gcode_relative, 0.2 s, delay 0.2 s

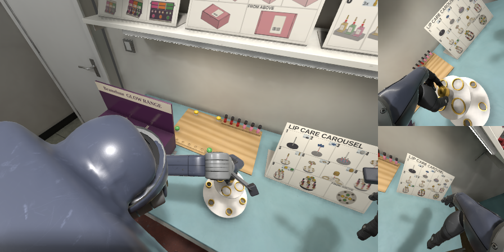R 480 -116 376, 0 0 -100, 100 0 0, 96, tips 15 -12 123, 21 106 124, 4 106 125, -13 107 122, -28 104 102. L 399 189 197, 0 0 -100, -99 -13 0, 13, tips 15 -26 124, 15 -65 125, 7 -44 71, -10 -40 63, -21 -40 57. Base. Head 51 46. Camera 85 64 788, 44 54 -72, 77 -63 0

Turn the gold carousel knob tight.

T1 G91 G1 X0.0 Y0.3 Z0.0
T2 G91 G1 X-0.5 Y-0.3 Z-0.9 A-0.2 B0.1 C-20.5 S0.0
T2 M100 (middle) 0.1 -0.1 -2.7
T2 M100 (ring) 0.0 0.0 -1.2
T2 M100 (little) -0.7 -0.2 -1.0
